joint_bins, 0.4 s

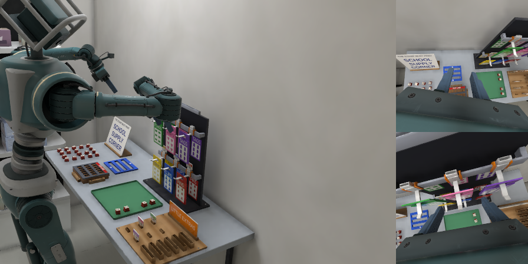R joints 87 23 -90 104 58 -85 83, 513 -37 336, 50 0 -86, -1 -100 -1, 88. L joints 92 86 -81 127 -99 67 -152, 443 325 415, 56 -16 -82, -27 -96 0, 40. Torso joints 485. Base. Camera -289 -1354 866, 56 76 -34, 82 -57 7

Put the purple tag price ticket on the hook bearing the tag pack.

116 162 113 189 108 123 157 132 129 128 129 128 129 129 128 92 126 128 128 128
